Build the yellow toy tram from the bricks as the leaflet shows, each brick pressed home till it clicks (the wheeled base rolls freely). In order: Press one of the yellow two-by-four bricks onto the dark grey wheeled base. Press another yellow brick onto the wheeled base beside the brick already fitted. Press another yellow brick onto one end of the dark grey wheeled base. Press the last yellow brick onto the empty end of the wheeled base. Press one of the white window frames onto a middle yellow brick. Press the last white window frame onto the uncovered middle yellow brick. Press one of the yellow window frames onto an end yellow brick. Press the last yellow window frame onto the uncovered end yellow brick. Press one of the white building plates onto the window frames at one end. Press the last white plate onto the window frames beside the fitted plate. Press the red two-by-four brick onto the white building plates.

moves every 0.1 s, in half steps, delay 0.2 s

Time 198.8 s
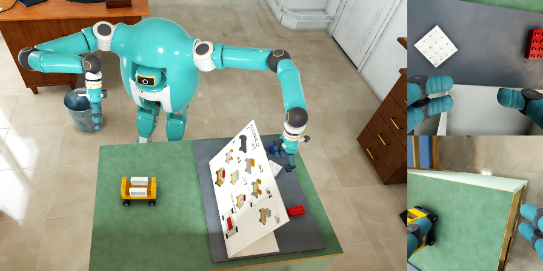C549 R408740466503588453469546584099t500441646i512558647m488558647e336702516 L596744428504600493520493402043t500530629i512471631m488471631e589678506

L507582545508506503500
L508566536503504501500
L507546527
L503522514
L502506504
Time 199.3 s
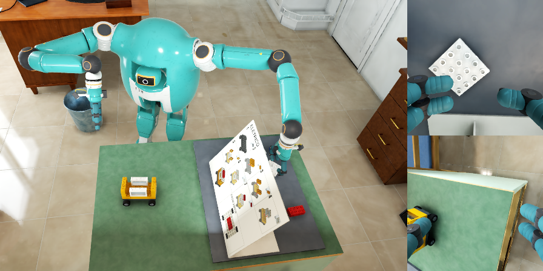C549 R408740466503588453469546584099t500441646i512558647m488558647e336702516 L597765440500600501513501401043t500530629i512471631m488471631e590680509

hold
hold
L503512501
L504526500
L504536500
L503538501502498499500
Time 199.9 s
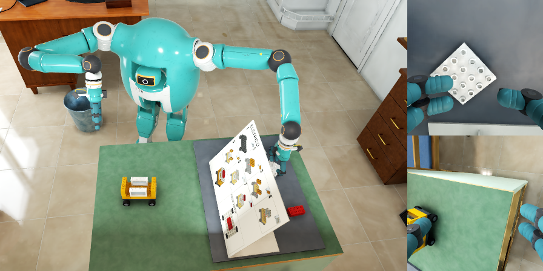C549 R408740466503588453469546583099t500441646i512558647m488558647e336702516 L598769441500600501513501401043t500530629i512471631m488471631e591680509

L500530500
L500518500500500500500
L500508500
hold
hold
